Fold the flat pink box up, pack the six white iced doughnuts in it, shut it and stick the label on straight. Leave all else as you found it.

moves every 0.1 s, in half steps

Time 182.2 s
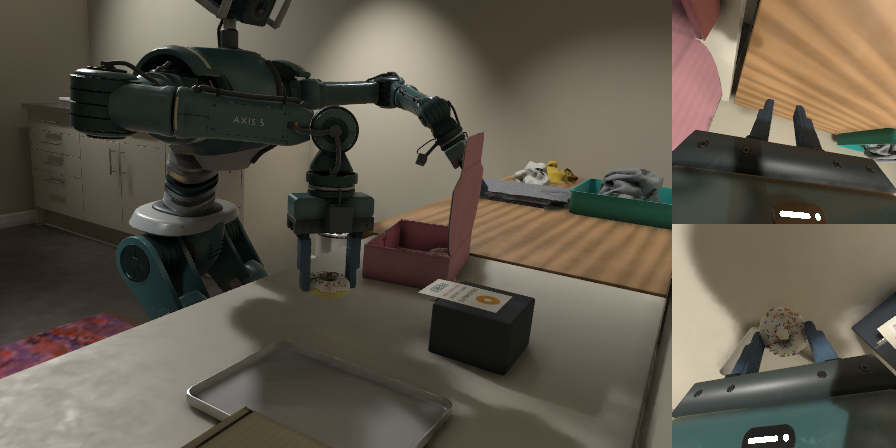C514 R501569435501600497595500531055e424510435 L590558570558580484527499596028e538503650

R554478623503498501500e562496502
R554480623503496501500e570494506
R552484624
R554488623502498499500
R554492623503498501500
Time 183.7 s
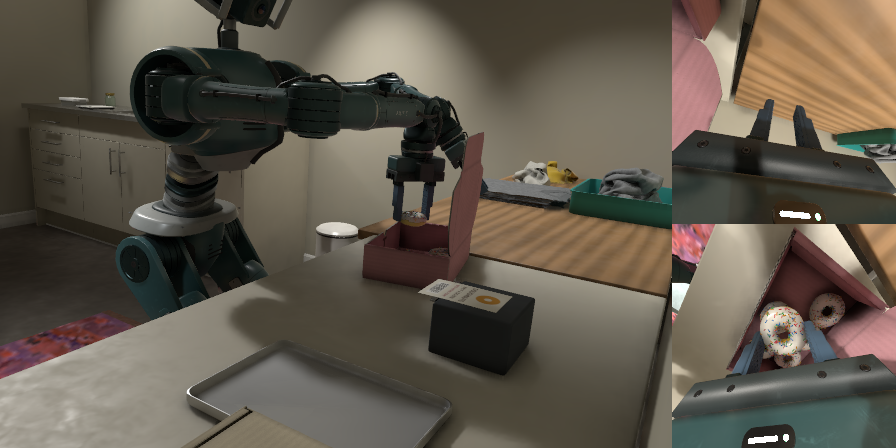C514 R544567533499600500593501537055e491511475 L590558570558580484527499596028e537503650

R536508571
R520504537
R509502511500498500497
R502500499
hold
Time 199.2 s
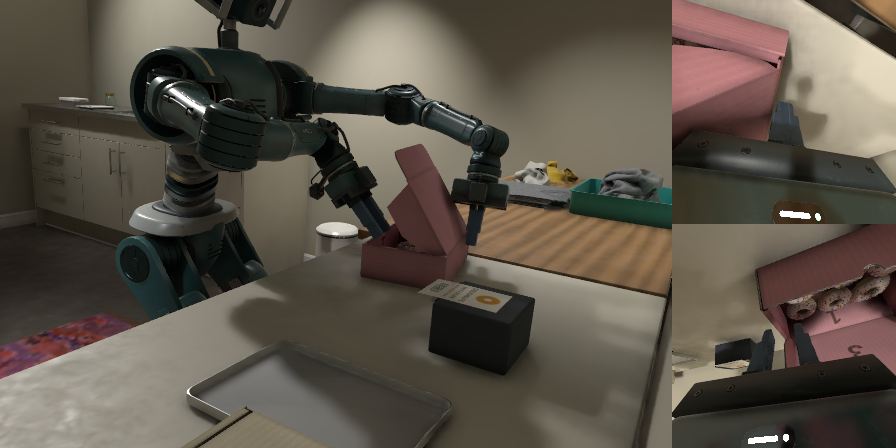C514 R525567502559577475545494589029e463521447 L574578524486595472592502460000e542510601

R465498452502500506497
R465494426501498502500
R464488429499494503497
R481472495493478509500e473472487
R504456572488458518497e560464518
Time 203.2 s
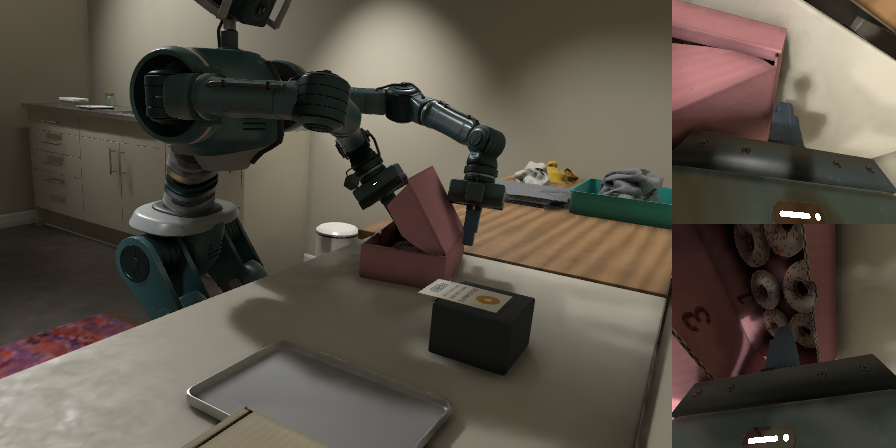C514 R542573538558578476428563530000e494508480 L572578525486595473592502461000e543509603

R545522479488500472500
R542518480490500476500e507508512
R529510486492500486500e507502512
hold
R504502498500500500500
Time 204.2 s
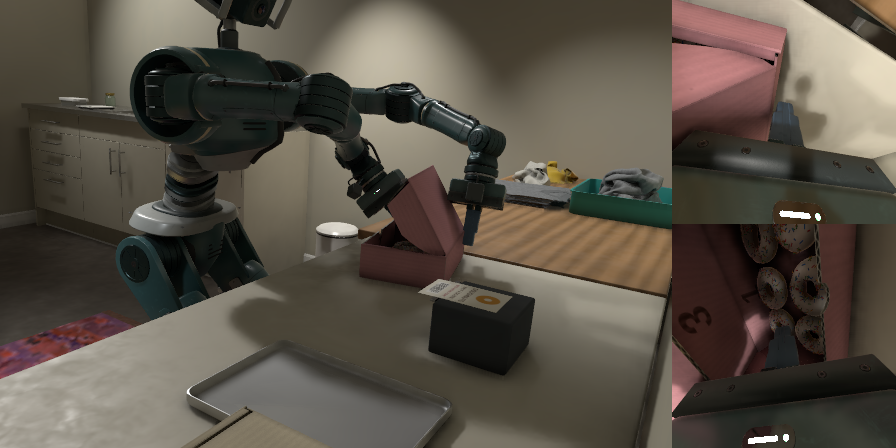C514 R545574537563574475431567528000e494509481 L572578525486595473592503461000e542509603

R454454519519500546500 L498502501
R461448516521500550500
R465446515521500550500 L500502500
R461436516519500546500
R454426519517500541508
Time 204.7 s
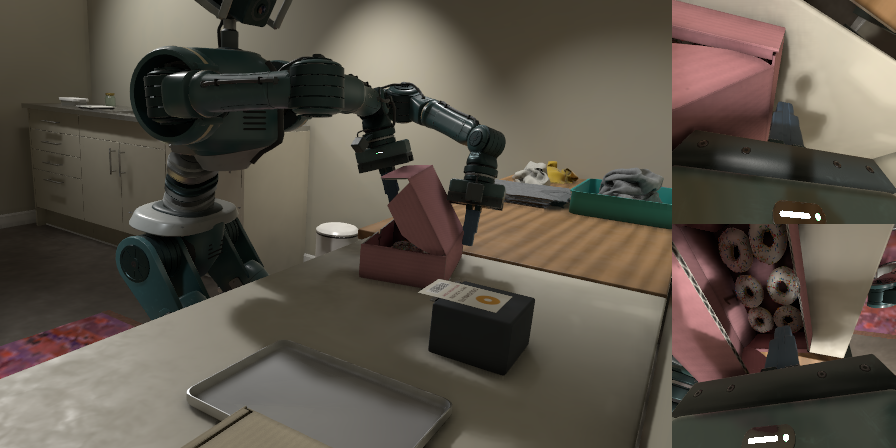C514 R534560541526596490411528536000e492502476 L572578525486595473592503461000e543509603

R446410516513500531500e491460495
R446398510509500522516e485448491
R470392500507500517500
R506398489504500516512
R556430479506500515500
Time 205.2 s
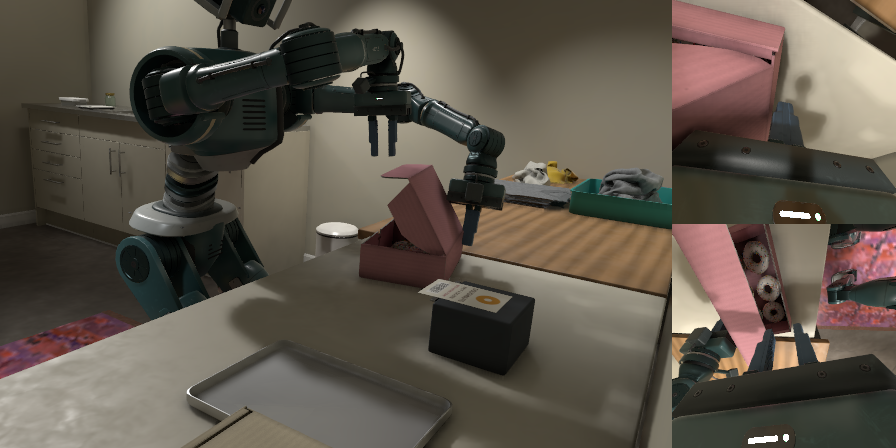C514 R527536541509600497407510537027e489491476 L572578526486595473592502461000e543510603

R587466474505500513500
R588498478505500511500
R571512483503500507500
R539514490
R516508496
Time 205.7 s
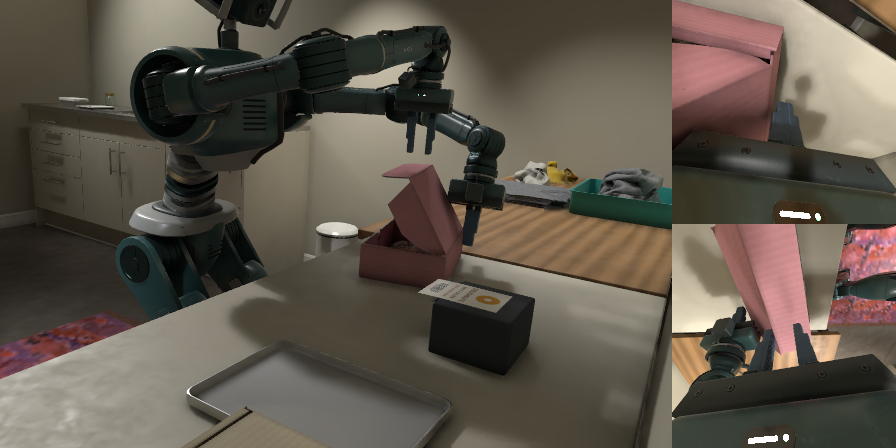C514 R545533537499600501407499537027e493493483 L572579525486595472592502461000e543509603

hold
hold
hold
hold
R500520500500498500503
R500538500500496500507e499512492
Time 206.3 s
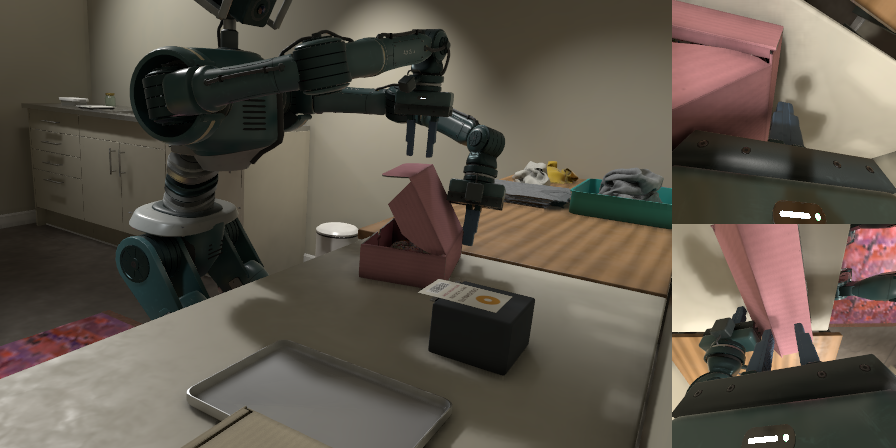C514 R545536537500600500407500536034e493494483 L572578525486595472592502461000e543510603

R496544500
R489538505500498500504
R485536506 L497500503499498498500
R487542505500500500506 L493500505500496500500
R487554505 L492500508500496500500
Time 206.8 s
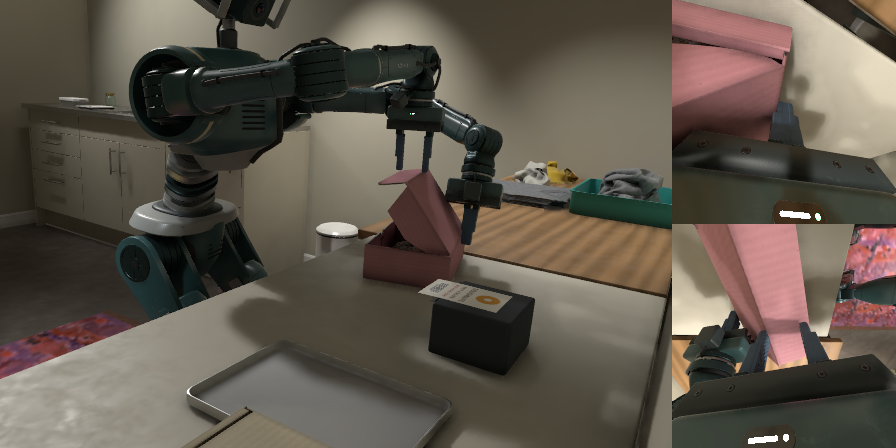C514 R542544538501600500406501535043e493497481 L571578526487595472593502462000e543509605

R493556503501500502504 L494500507500496500500
R493542503499500498500 L496498506500496500500
R492538501498500494500 L495498504
R496540500494502485500
R499540498490502476497
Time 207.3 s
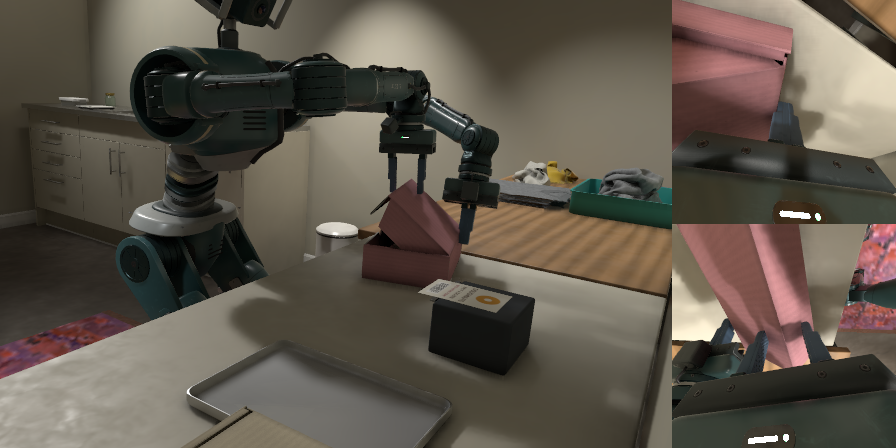C514 R540554538506600498406506535047e493502478 L571578527488595472593502465000e543508607

R499538498488500470500
R499538498488500470500
R498536501488500472500
R496536500491500473500e500502500
R494536500492500475509
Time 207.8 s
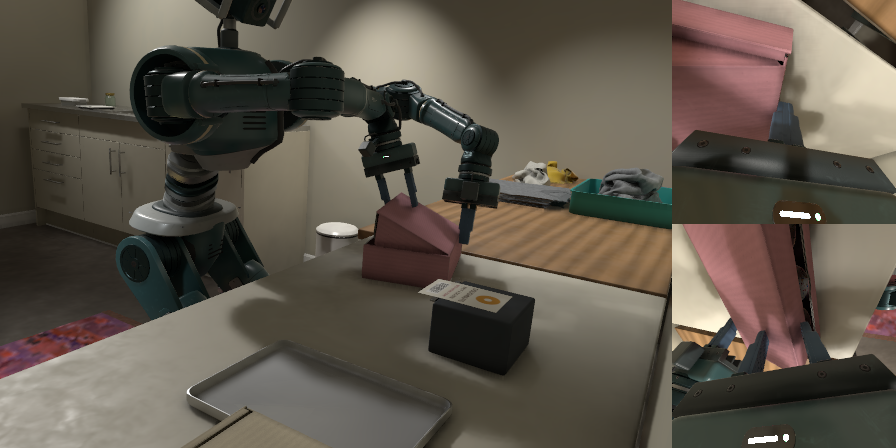C514 R539564539533594488412535532045e492503476 L571578527488595472594501465000e543508607

R494534500492500482500
R496522500495502489500
hold
hold
hold
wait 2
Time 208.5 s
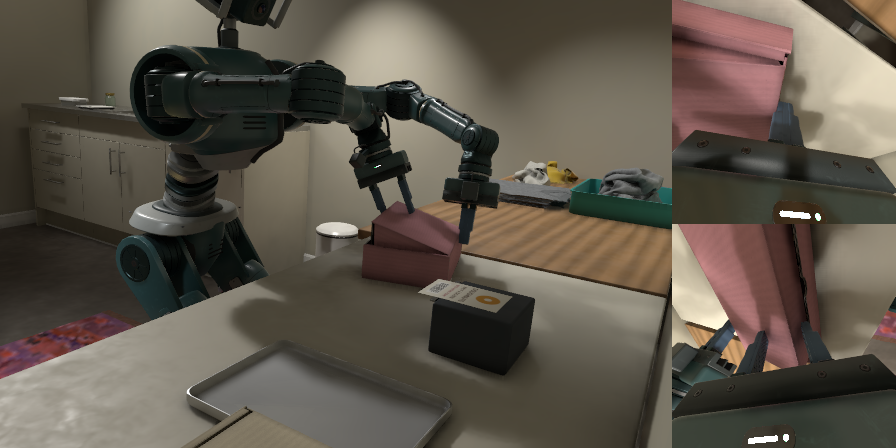C514 R538567539540591486415542532047e492505477 L571578527488595472593502465000e543508607

R494506500505498511513
R486510504508498525526
R483514507511498532500
R483514507512498534513
R487516505515498535500
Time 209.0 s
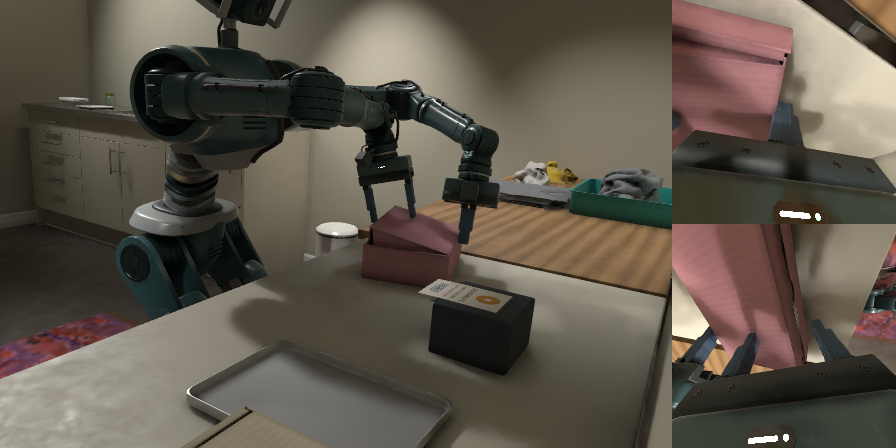C514 R535569540524597491409526532075e492507476 L570578527488595472593502464000e543508607

R491518504513498536500
R494522502510500528500
R496524502506500519500
R498516501504500509500
R498508501
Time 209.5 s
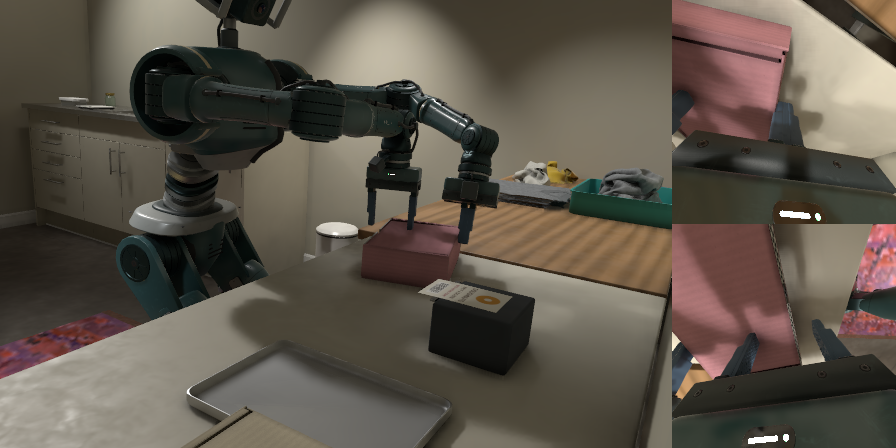C514 R533574541501600500405501532075e492512477 L570578527487595472593502464000e543508607

hold
hold
R502482499502500504497 L507496501500498500500
R504456494501500502500e499472498 L515490505500496500500e500496500
R508440468497500493497e485458474 L518482508500494500500
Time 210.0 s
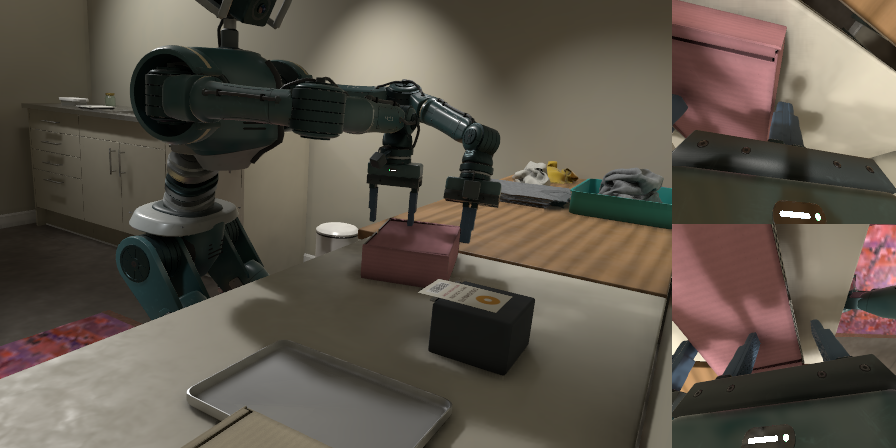C514 R534570540501600500405501532072e492510477 L572577528488595472594502466000e543508607

R503444436494500481500 L517476510
R501464398492502466497 L518466512
R497488373488504455500 L516464517
R494498362486504452497 L511456521
R491498360486504452500 L505454526
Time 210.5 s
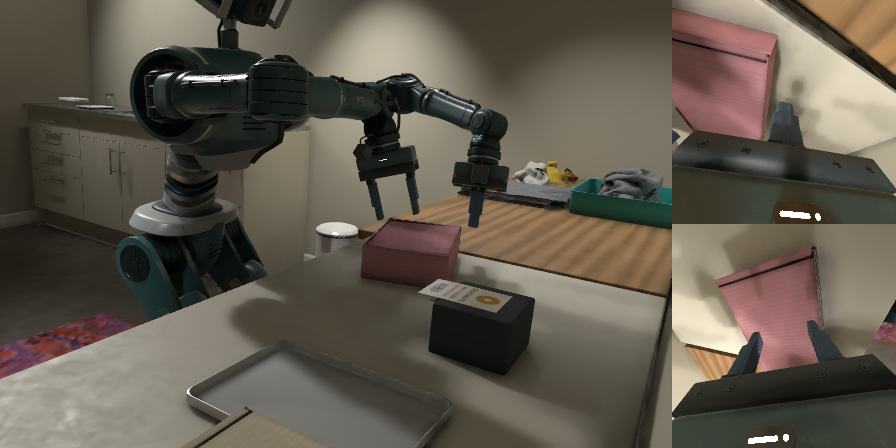C514 R534562513532594491412533533063e475505455 L576569532488595472594502467000e543503610

R491496360487504453497e376506415 L489460531499498498500
R492496362487504453500 L475468534
R492494362486504452497 L463476535
R491494360486504452500 L459482532
R491492360488504451497 L460488528500500500500e495482545
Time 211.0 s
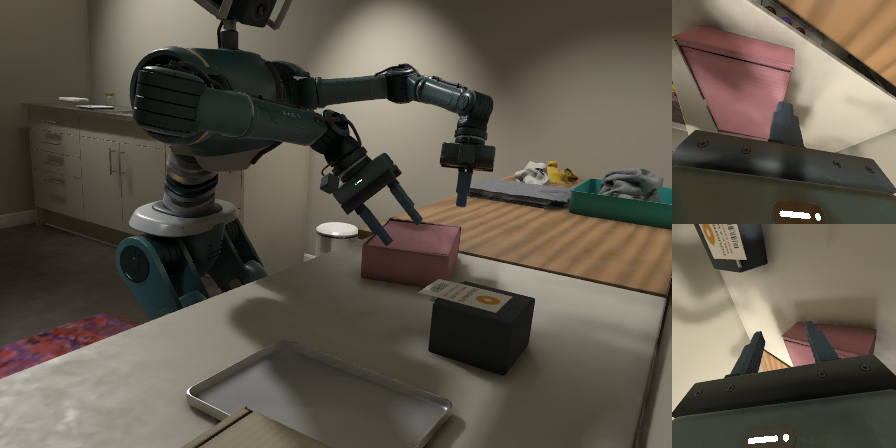C514 R533561480565573481433568530057e440510437 L570561539489595471595501468000e543498623

R491490365488504451500 L465492525e494480537
R490492378488504455497 L474494520499500498500
R491494400490504465500 L479496513
R495496441493502479497 L489498509
hold
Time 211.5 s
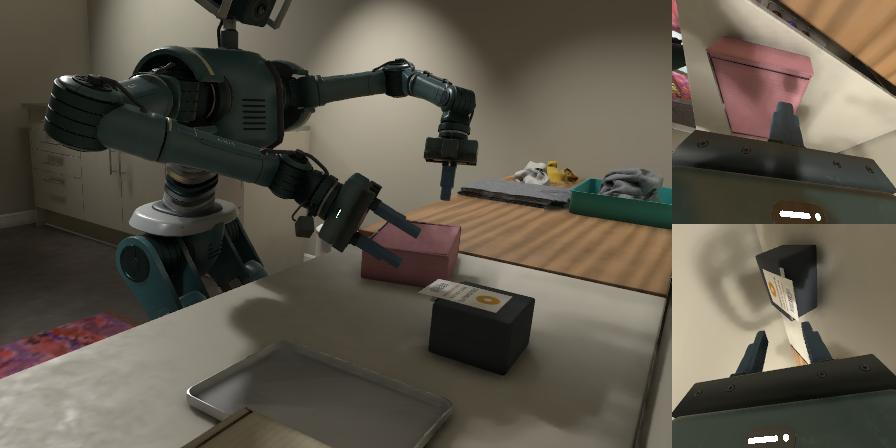C514 R531559449587541473464590524048e416514436 L562559544491595470595499468000e542494630

R501498497497502499497 L500500500
hold
R503500501500500500497
hold
R500500500500500500497
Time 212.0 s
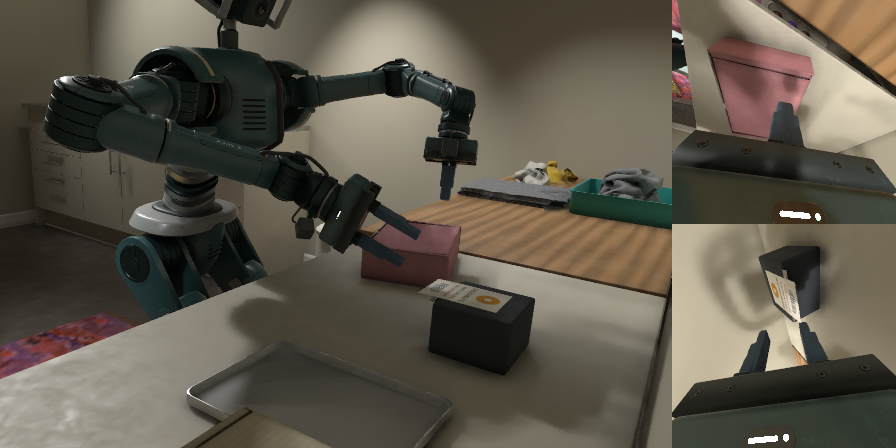C514 R531559449587541473465591523042e416515436 L562559544490595470595500468000e542494630

hold
R500500500500500500497
R500500500
R500500500500500500497
hold
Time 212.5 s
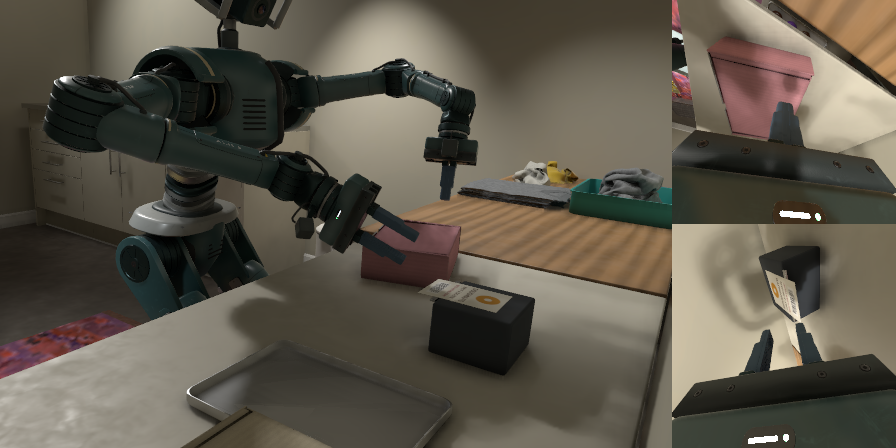C514 R531559449587541473465591523033e416515436 L562559544490595470595500468000e542494630

R500500500500500500497
hold
R500500500500500500497
hold
R502502499500500500497
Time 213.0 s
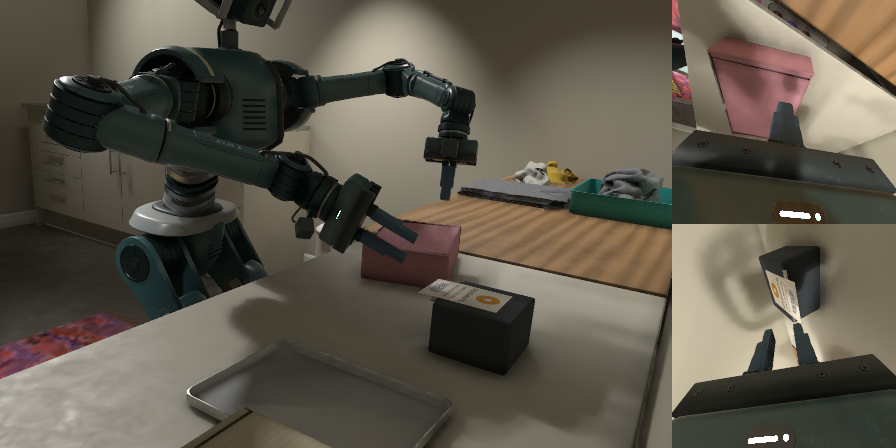C514 R531559449587541473465591523027e416515436 L562559544490595470595500468000e542494630

R508516492
R518534486
R525546481
R528546478
R526536478
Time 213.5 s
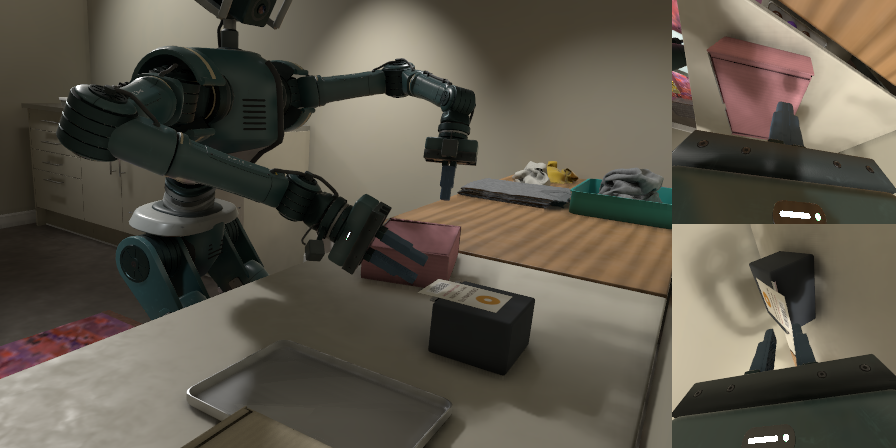C514 R536567445587541473465591523024e421518436 L562559544490595470595500468000e542494630

R525522481
R524512484e526498500
R522504484500498500497e517496499
R513496490
R505492496500500500497
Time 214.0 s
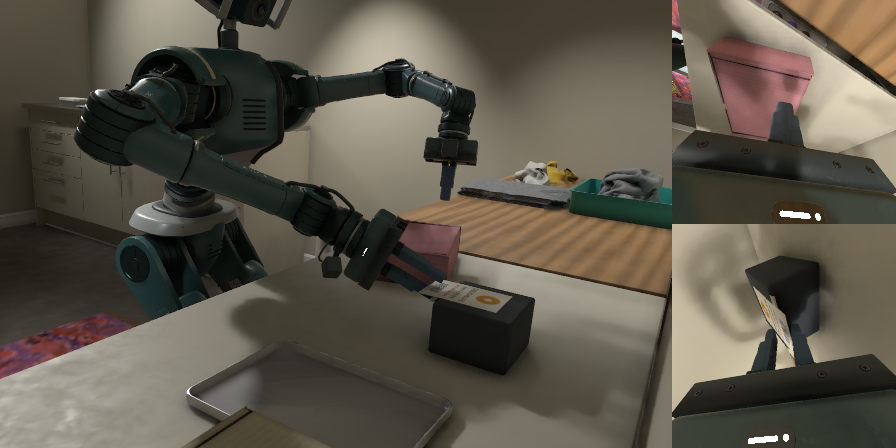C514 R541571441587541474465591523021e426518436 L562559544490595470595500468000e542495630

R502486499
R502486499500500500497
R502492499
R500498500500500500497
hold
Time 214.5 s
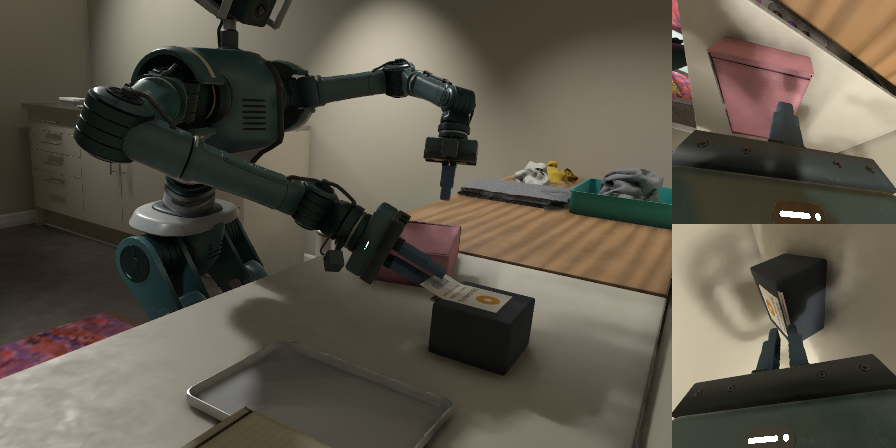C514 R542568441587541473465591523012e426518436 L562559544490595470595500468000e542494630

R500500500500500500497
hold
R500500500500500500497
hold
R500500500500500500497
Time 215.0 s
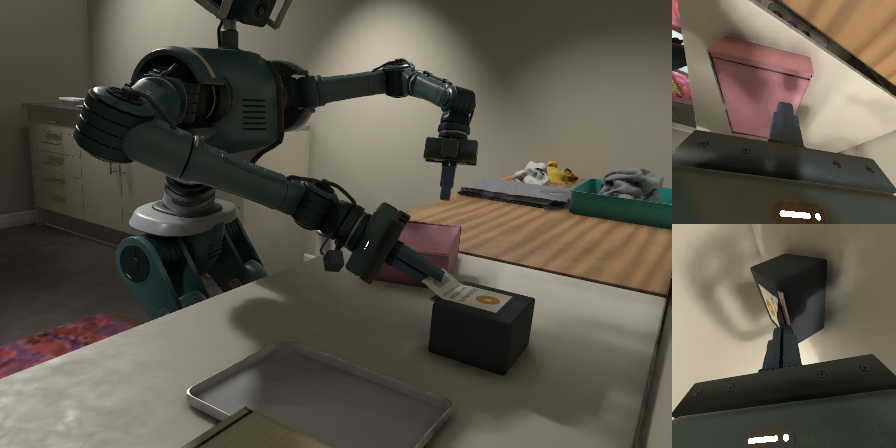C514 R542568441587541473465591523002e426518436 L562559544490595470595500468000e542494630

hold
hold
hold
R504488498
R505474496
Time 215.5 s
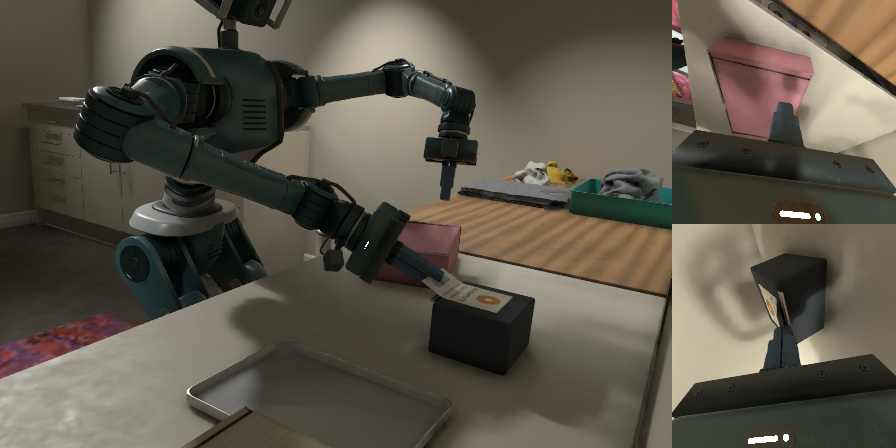C514 R542567441587541473465591523000e426517436 L562559544490595470595500468000e542495630

R508466494
R508464494
R510452494
R510440498
R507434523500496500500
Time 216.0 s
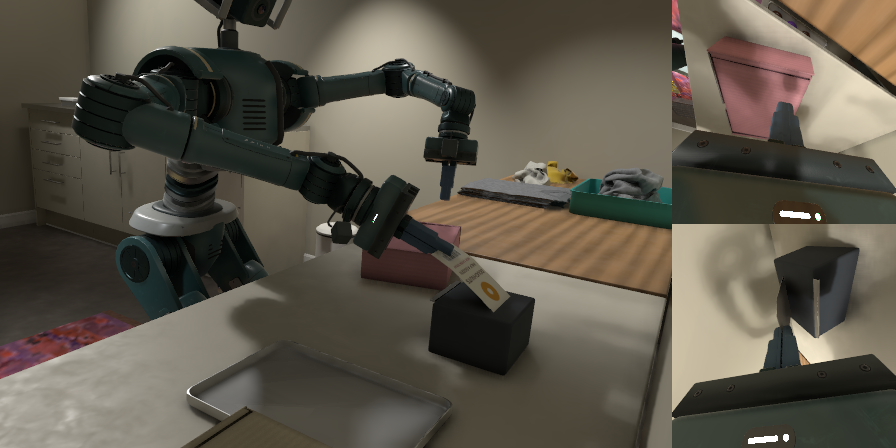C514 R544556439587541473465591523000e426513435 L562559544490595470595500468000e542494630

R503436553500492500500 L499500503
R499454591500488500500e513482499
R497478623500486500500e529490501 L498500501500498500500
R495498639500486500500e546498502
R495508639500488500500
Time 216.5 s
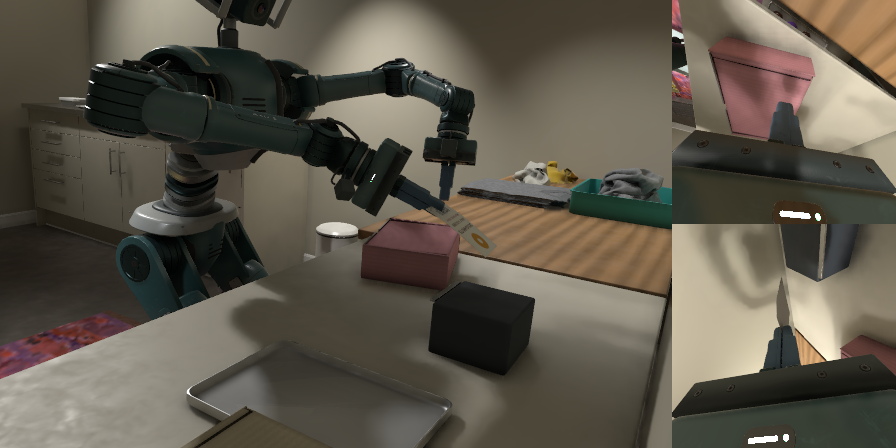C514 R543546464590541482463591520000e431510436 L562559545491595470595500469000e542494630

R499514637500488500500 L500498500
R501518636500488500500
R501522636500488500500e598518526
R498524635500488500500e605520538
R497528633498488501500e607526548
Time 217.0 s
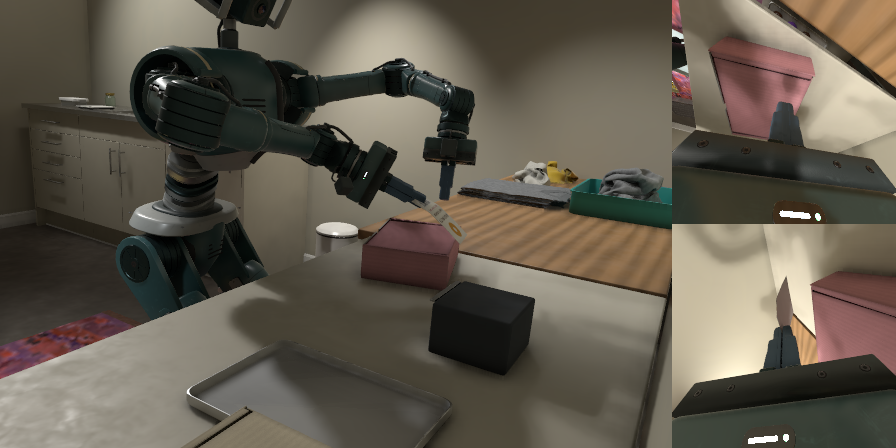C514 R543550497591540491461591516000e454514442 L562559545491595470595500469000e542494630

R496530625498490501500e602532557
R496524606500492500500 L498500501
R496520580500494500500
R498512542500496500500
hold
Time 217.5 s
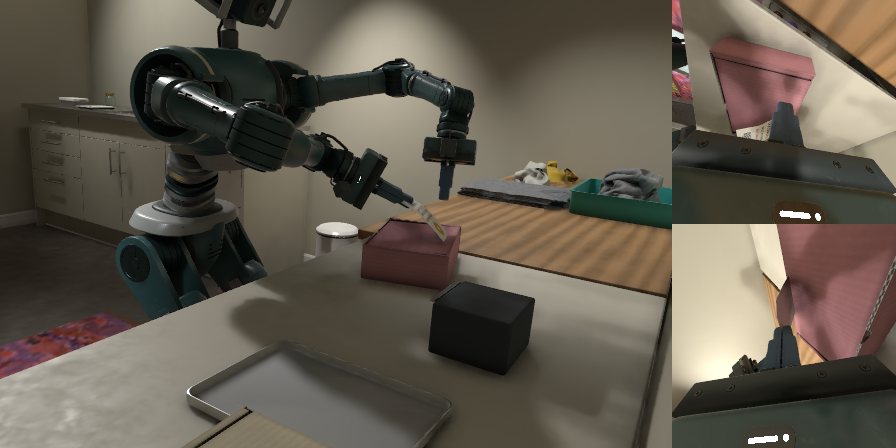C514 R541556525591541498460591513000e473521454 L562559545491595470595500469000e542494631

hold
R499500498
R498502501 L498502496
R494514502 L492506475
R489526505 L484512450
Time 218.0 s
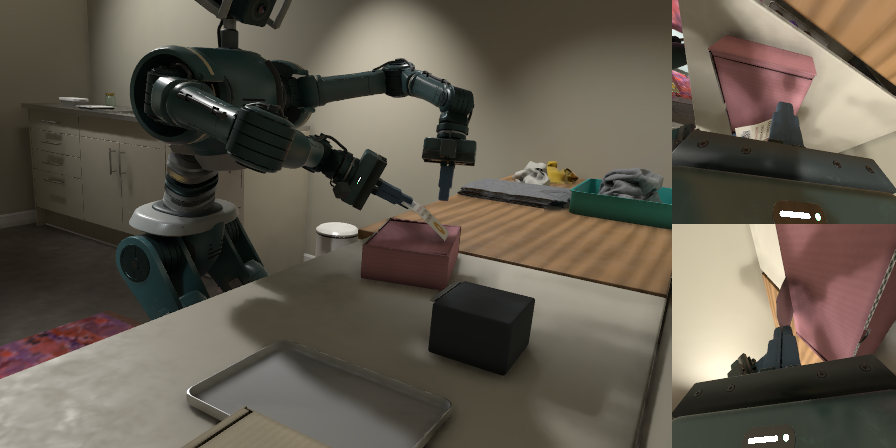C514 R541557525591541498460591513000e472522454 L561559544491595470595500469000e542495629

R487532505 L476518432
R485532506 L474522427e503506429
R485534506 L474526427e499506431
R484534504 L476530432500498500500
R488532503 L479536444
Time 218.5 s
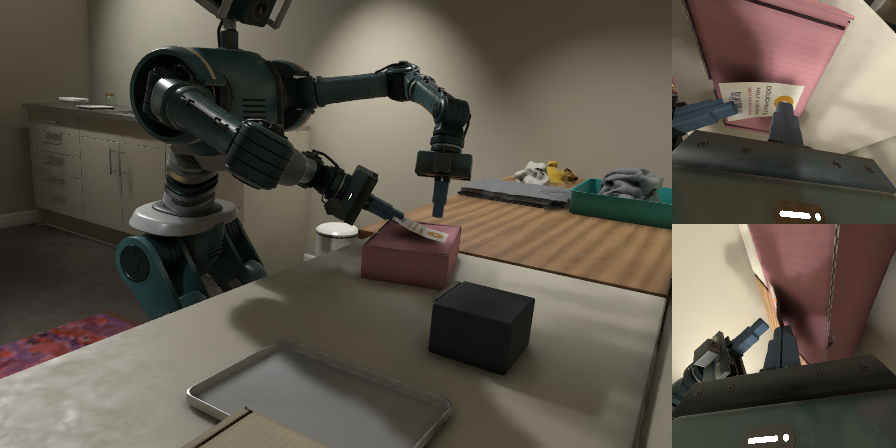C514 R537566526591541498460591513000e472528455 L555565525491595471595500469000e543497612

R493528503 L484536457
R496516502e501504502 L492530475
R497506503 L497524493
L500520500
L500518500
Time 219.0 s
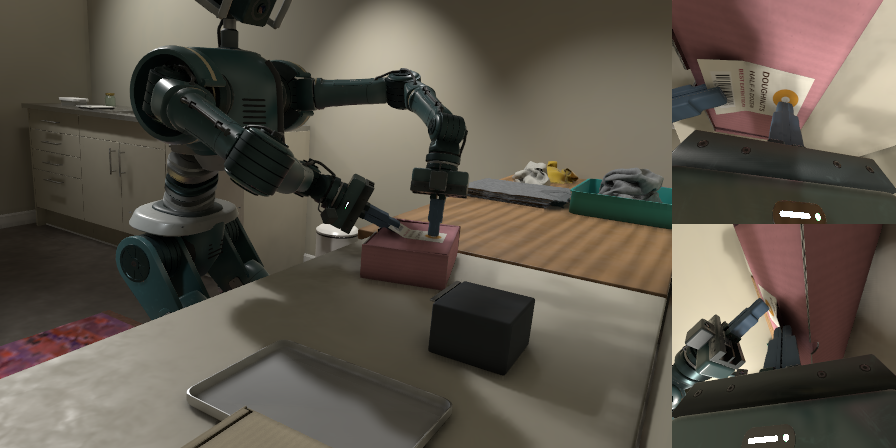C514 R536570527591540498460591513000e472530456 L553573519491595471595500470000e543501606

L500514500
hold
hold
R498496501
R496492502501500502515
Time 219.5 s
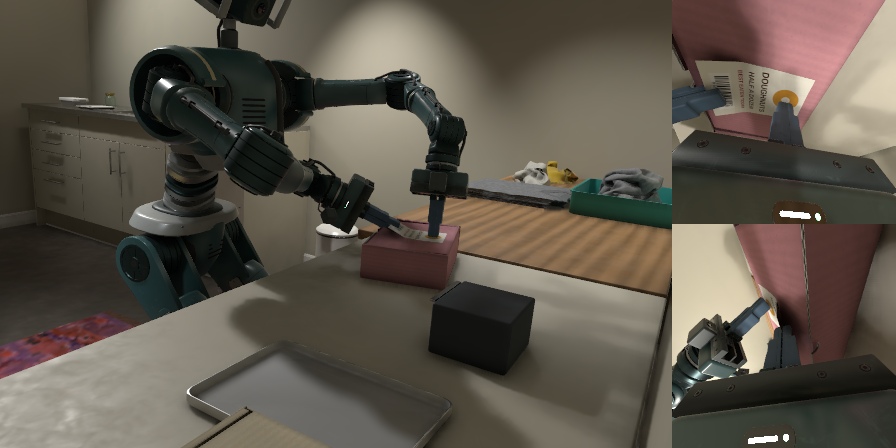C514 R536570527591540498460591513000e472530456 L553573519491595470595500470000e543502606

R495492504
R495494504
R495496504
R497498499
R486498504
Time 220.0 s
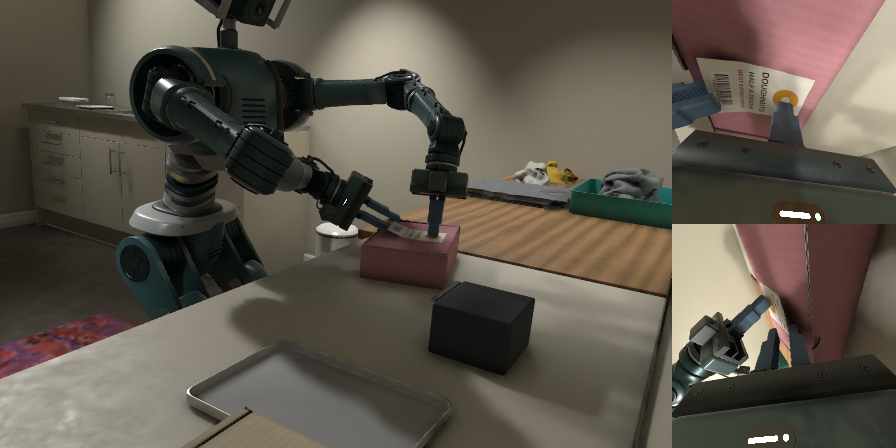C514 R535569528591541498460591513015e472530456 L553573519491595470595500470000e543502606

R469498509
R460500513
R463498509500500500503 L499510503
R482492492503504501500e496496495 L490496506
R498486470506508504506e486482482 L479484511
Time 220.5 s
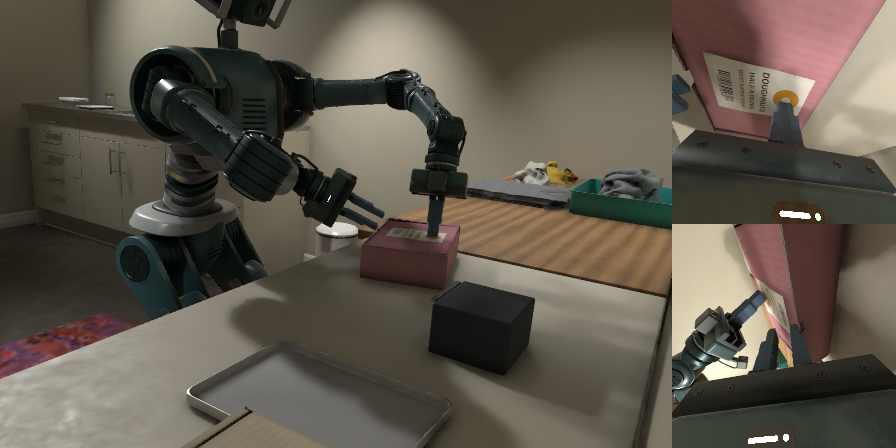C514 R527568529591541497460590514018e471532456 L552573519491595471595500470000e543501606

R509480455510512502500e473476472 L462484514e497476519
R513476447512514504506 L452496516e500480515
R516474439513514505500 L464512513e500490511
R515472433513516505505 L485520506
R516472430513518505500 L496516502
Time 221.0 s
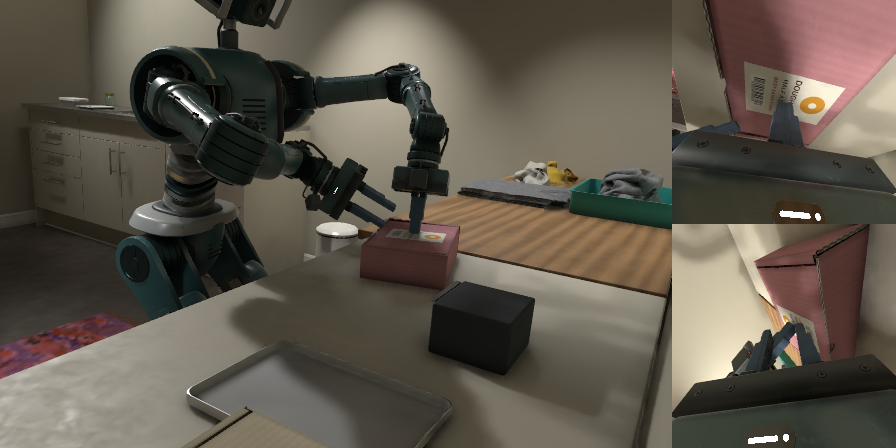C514 R530561514589546491458586528033e462525447 L544573522491595471595500470000e543498609

R516470430515518505505 L496506502
R517470428515518505500 L487492505
R516470428515518505505 L473482509
R516470430513516505500 L462484512
R515470433513516505504 L456500514
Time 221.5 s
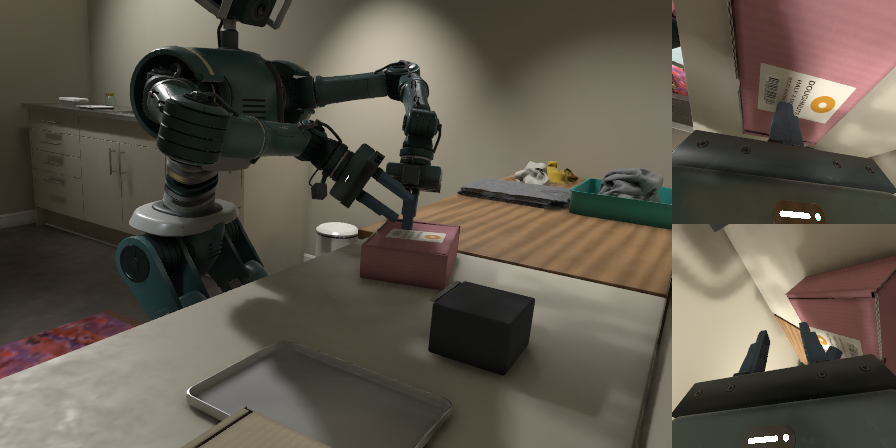C514 R535554496584552483460580546043e450518440 L539571524491595471595500470000e542496611

R515474437513516505500e469470487 L470514511
R514476444512514504503 L487522505
R512480452510512502500 L496516502
R509482459508510503500
R505490476505506502500
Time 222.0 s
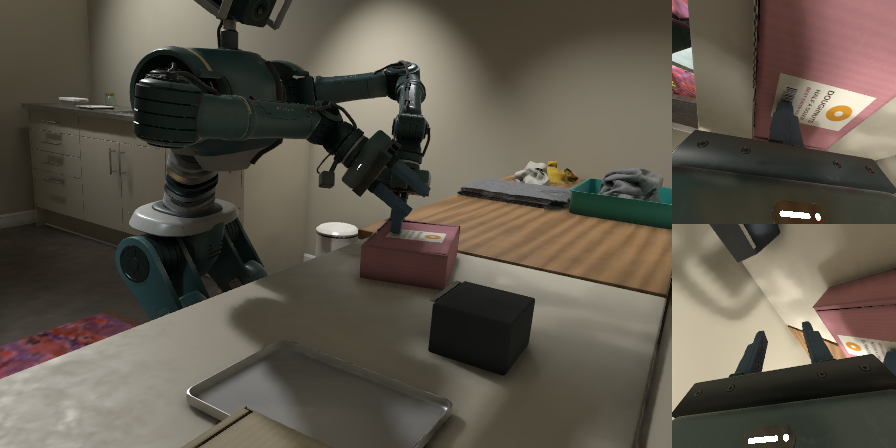C514 R538548482580557479463573558050e443512438 L535574525491595471595500470000e543496612

R502496490
hold
hold
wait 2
L498478501e498484505
L497450508501502502512e495470515
